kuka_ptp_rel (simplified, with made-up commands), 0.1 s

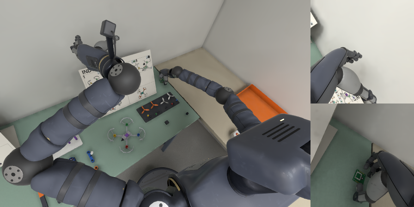R joints 71 22 -83 49 53 -46 39, 752 -193 5, 1 0 -100, 100 0 1, 24, tips 17 20 107, 17 74 108, 6 43 74, -10 40 66, -22 39 60. L joints 99 52 -56 122 41 -102 153, 560 240 536, 90 -38 -20, -35 -92 18, 96, tips 15 12 123, 21 -106 124, 4 -106 125, -13 -107 122, -28 -104 102. Torso joints 718. Base. Camera 117 285 845, 45 -34 -83, -39 -91 16

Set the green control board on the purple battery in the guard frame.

R: PTP_REL {A1 0.01, A2 -0.11, A3 -0.76, A4 -0.39, A5 0.41, A6 0.62, A7 0.16}
L: PTP_REL {A1 0.00, A2 -0.06, A3 -0.04, A4 -0.02, A5 -0.04, A6 -0.02, A7 0.02}
